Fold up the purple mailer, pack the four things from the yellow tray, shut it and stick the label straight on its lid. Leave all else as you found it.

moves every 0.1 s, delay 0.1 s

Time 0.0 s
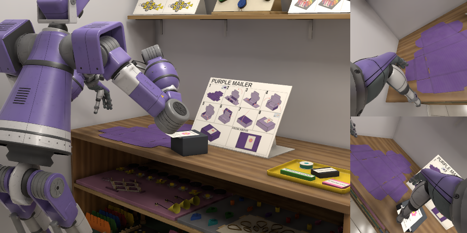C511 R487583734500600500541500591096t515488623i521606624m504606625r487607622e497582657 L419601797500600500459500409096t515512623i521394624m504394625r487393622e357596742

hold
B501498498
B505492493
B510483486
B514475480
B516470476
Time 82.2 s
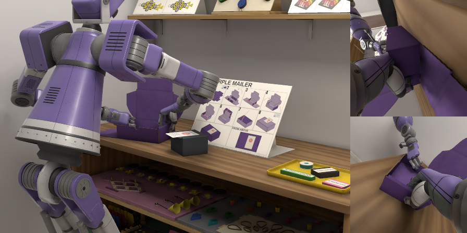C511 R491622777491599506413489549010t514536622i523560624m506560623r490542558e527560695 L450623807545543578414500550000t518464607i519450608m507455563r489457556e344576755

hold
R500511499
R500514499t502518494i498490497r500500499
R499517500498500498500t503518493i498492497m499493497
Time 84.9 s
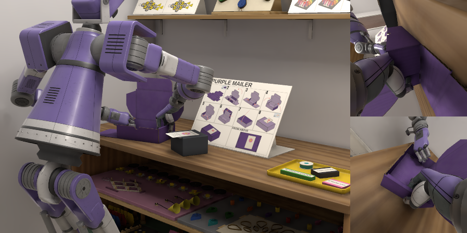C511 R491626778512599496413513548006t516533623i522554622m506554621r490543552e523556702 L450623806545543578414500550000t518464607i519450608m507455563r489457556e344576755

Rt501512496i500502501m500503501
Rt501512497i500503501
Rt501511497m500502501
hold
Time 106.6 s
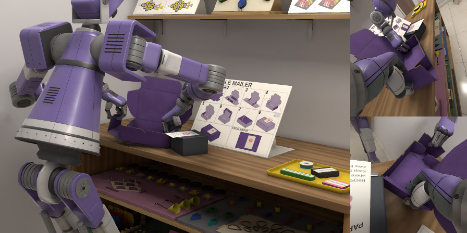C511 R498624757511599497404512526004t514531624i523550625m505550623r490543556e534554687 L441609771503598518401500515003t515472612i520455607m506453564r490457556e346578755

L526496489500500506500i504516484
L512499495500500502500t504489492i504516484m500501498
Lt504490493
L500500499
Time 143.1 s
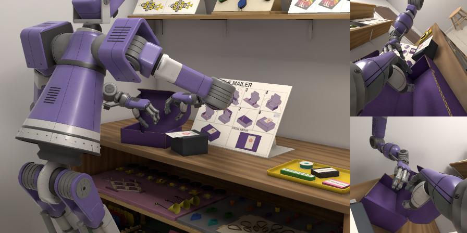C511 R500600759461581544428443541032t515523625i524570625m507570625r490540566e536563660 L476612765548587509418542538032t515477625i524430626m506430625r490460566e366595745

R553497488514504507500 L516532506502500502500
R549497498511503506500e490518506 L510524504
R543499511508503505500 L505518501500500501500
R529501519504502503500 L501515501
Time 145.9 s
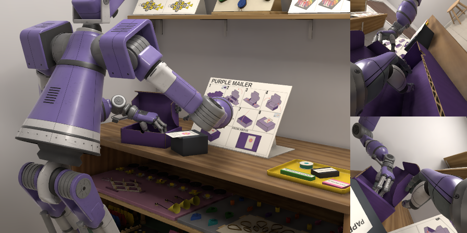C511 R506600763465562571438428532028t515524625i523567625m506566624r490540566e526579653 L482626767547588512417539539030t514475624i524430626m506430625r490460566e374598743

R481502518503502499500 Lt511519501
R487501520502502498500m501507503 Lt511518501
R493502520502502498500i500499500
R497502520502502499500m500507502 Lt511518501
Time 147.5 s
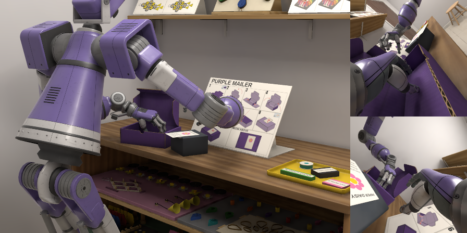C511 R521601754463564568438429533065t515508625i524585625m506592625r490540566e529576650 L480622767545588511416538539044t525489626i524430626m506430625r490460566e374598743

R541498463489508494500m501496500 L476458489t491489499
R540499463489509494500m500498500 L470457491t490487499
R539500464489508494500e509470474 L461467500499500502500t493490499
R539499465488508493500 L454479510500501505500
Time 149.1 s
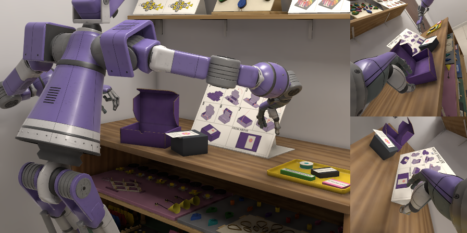C511 R590600693516597519453490588063t515508625i524585625m506586625r490540566e537541625 L428597779534594503406534507032t515476625i524430626m506430625r490460566e331576741

R523501481494505496500 L483502507489483499500
R514501488496503497500 L483502507489483499500
R506500494 L483501507489484499500
L483501507489484499500
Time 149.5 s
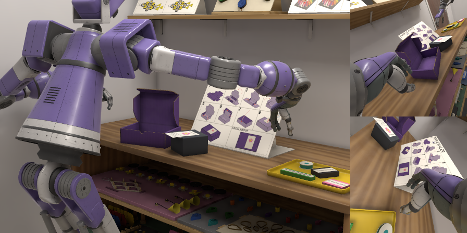C511 R598600685522597511458499591063t515508625i524585625m506586625r490540566e537542627 L421598782536593496409535478032t515476625i524430626m506430625r490460566e327575734

L483501507490484499500
L484501507490484499500
L484501506490484498500
L483501506490484498500e499505484
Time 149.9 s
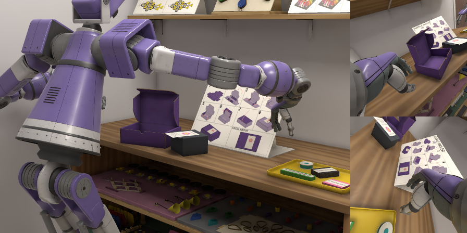C511 R598600685522597510458500591063t515508625i524585625m506586625r490540566e537542627 L414598785540591491417531453032t515476625i524430626m506430625r490460566e325575727

L483502507489484499500
L483502507489484499500
L483501507489484499500
L483501506489483499500
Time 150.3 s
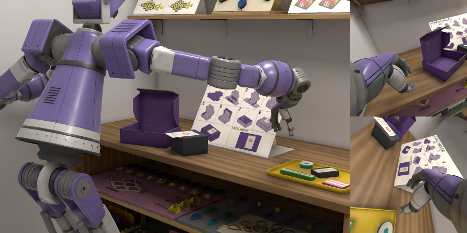C511 R598600685522597510458500591063t515508625i524585625m506586625r490540566e537542626 L407598787545588487432524431032t515476625i524430626m506430625r490460566e324577721

L483501506490484499500
L483502506489484499500
L483502507489484499500
L483502507489484499500
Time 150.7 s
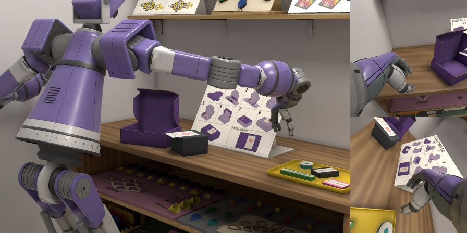C511 R598600685522597510458500591063t515508625i524585625m506586625r490540566e537542626 L400599790550585484451512414032t515476625i524430626m506430625r490460566e323577717

L484501505490485499500
L485500505491486499500
L491501503494491500500
hold
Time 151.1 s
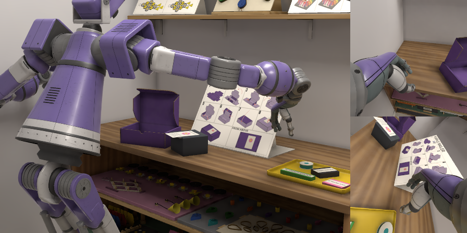C511 R598600685522597510458500591063t515508625i524585625m506586625r490540566e537542626 L394599792555582483470500405032t515476625i524430626m506430625r490460566e323577714

L500500500500500500500
hold
L500500500
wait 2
L500500499
hold
L500500499
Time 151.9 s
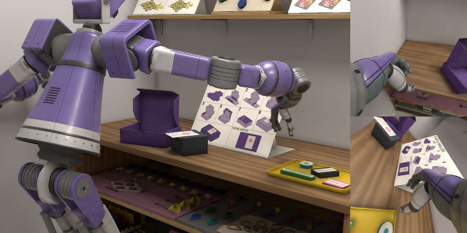C511 R598600685522597510458500591063t515508625i524585625m506586625r490540566e537542626 L394599792555582483471500404032t515476625i524430626m506430625r490460566e323577714

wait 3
R501500500
Re499508502
Re498515503
R499501500e497518503
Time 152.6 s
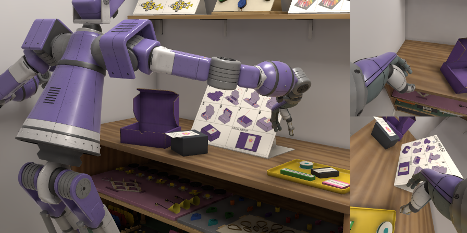C511 R599600685522597511458499591063t515508625i524585625m506586625r490540566e537543627 L394599792555582483471500404032t515476625i524430626m506430625r490460566e323577714

Re497519504
Re497521506
Re497522508
Re497522511
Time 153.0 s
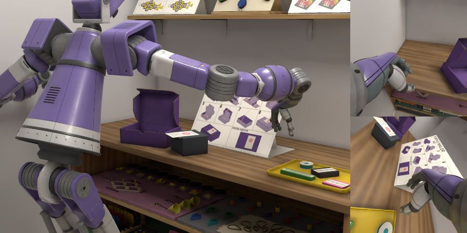C511 R598600685522597511458499591063t515508625i524585625m506586625r490540566e536551628 L394599792555582483471500404032t515476625i524430626m506430625r490460566e323577713

Re497521513
Re497520516
R500501500499500500500e497519517
Re498513513
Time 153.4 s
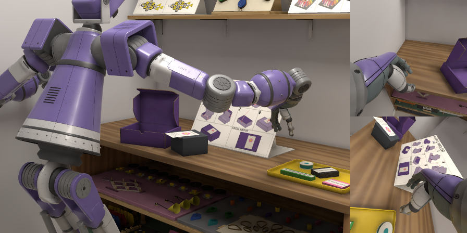C511 R598600685522597511458499591063t515508625i524585625m506586625r490540566e534560634 L394599792555582483471500404032t515476625i524430626m506430625r490460566e323577713

hold
hold
hold
hold
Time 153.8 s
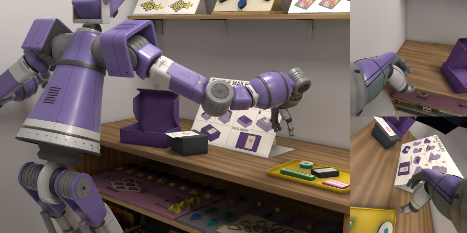C511 R599600685522597510458500591063t515508625i524585625m506586625r490540566e534563637 L394599792555582483471500404032t515476625i524430626m506430625r490460566e323577714

B500499500
B499494498
B498487496
B498480494
B498474492
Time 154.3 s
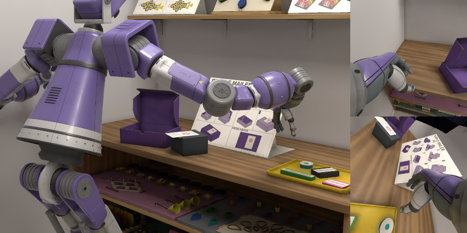C511 R601600682522597510459500591063t515508625i524585625m506586625r490540566e535563635 L397599790555582483470500404032t515476625i524430626m506430625r490460566e325577712

B497469491
B496466490
B496465490
B496465490
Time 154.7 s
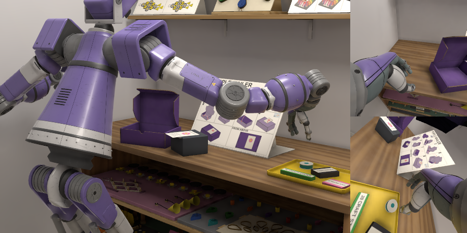C511 R612600668522597509462500592063t515508625i524585625m506586625r490540566e544563624 L411599782554582481468500405032t515476625i524430626m506430625r490460566e336577707

B496466490
B497469490
B498474492
B498479494
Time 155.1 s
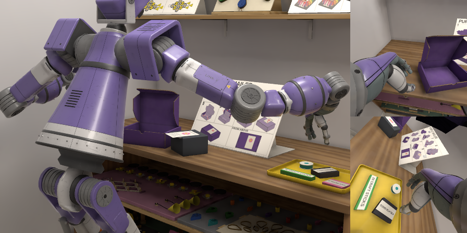C511 R623601654522597509464500593063t515508625i524585625m506586625r490540566e554563612 L425599773554582480465500406032t515476625i524430626m506430625r490460566e348577701

B498486496
B499493498
hold
hold
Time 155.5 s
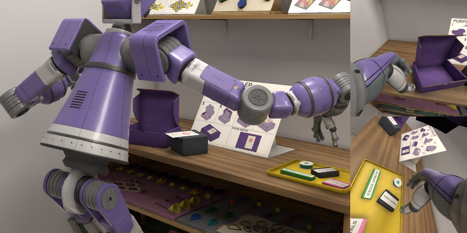C511 R627600648522597509465500594063t515508625i524585625m506586625r490540566e558563606 L430599770554582479464500407032t515476625i524430626m506430625r490460566e354577697

hold
hold
hold
hold
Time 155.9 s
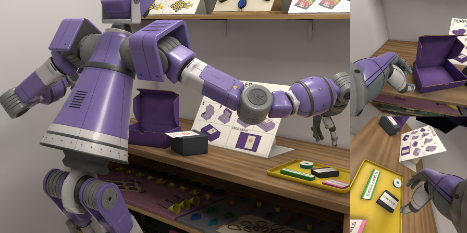C511 R626600649522597508465500594063t515508625i524585625m506586625r490540566e558563606 L430599770554582479464500407032t515476625i524430626m506430625r490460566e353577698

L500500500
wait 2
R498510498500502500500t500496500i500505500m500504500
R496520497500504500500t500492500i500509500m500508500
R495528497500504500500i500507500
R496529498500503500500
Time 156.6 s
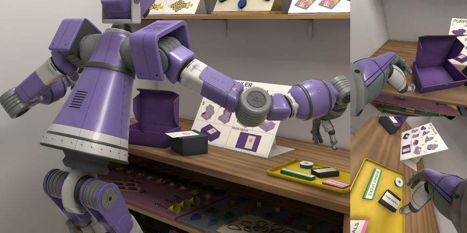C511 R626604648523597508468500595071t514504625i524590625m506590625r490540566e556565605 L430599770554582479464500407032t515476625i524430626m506430625r490460566e353577697

R498526498
R499519499
R499511500
hold
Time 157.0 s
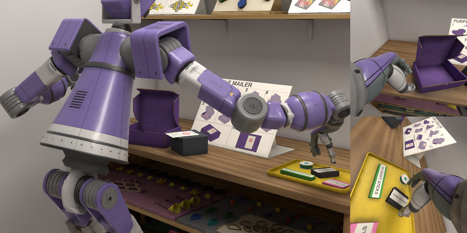C511 R624615647523597507470500595078t514500625i524593625m506593625r490540566e554570605 L430599770554582479464500407032t515476625i524430626m506430625r490460566e353577697

hold
R500500500
R500502500t501501500i500497500m500497500
R500509499t501503500i500495500m500495500
R500517498500499500500i500495500m500495500
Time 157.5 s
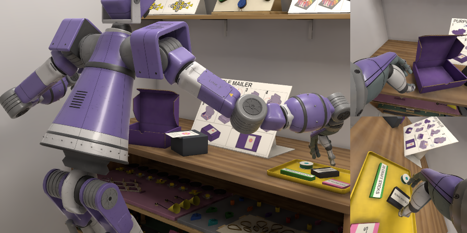C511 R624616647523597507470500595078t515500625i524593625m506593625r490540566e554570605 L430599770554582479464500407032t515476625i524430626m506430625r490460566e353577697

R500521498t500503500i500495500m500495500
R501519499500499500500t500503500i500495500m500495500
R500515500t500503500i500495500m500495500
R500511500t500503500i500495500m500495500
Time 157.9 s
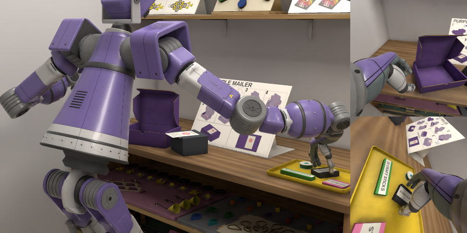C511 R624624647523597508469500595067t515504625i524586625m506586625r490540566e554571607 L430599770554582479464500407032t515476625i524430626m506430625r490460566e353577697

R500507500t500503500i500495500m500495500
R500503500t500503500i500495500m500495500
Rt500503500i500495500m500495500
Rt500504500i500495500m500495500
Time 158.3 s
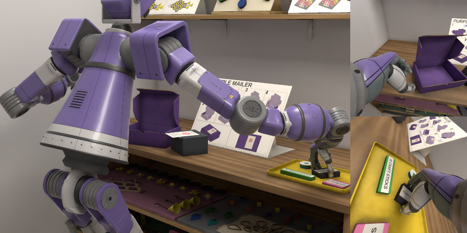C511 R624627647523597508469500595057t515507625i524580625m506580625r490540566e554572608 L430599770554582479464500407032t515476625i524430626m506430625r490460566e353577697

Ri500495500m500495500
Rt500499500i500495500m500501500
Rt500504500i500498500m500499500
Rt500512499i499496499m500496499r500500498
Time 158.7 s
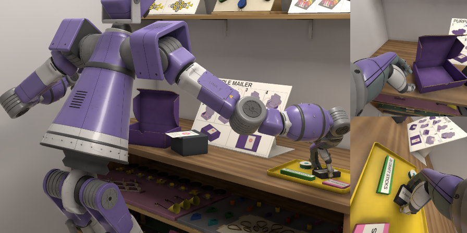C511 R624627647523597508469500595053t515508625i524575626m506577625r490540566e554572608 L430599770554582479464500407032t515476625i524430626m506430625r490460566e353577697

R501499499t501519498i499493499m500492498r500500497
R501487500i499492499m500492498r500500497
R500472500t501518498i499489499m500489498r500500497
R499461501i499489498r500500497
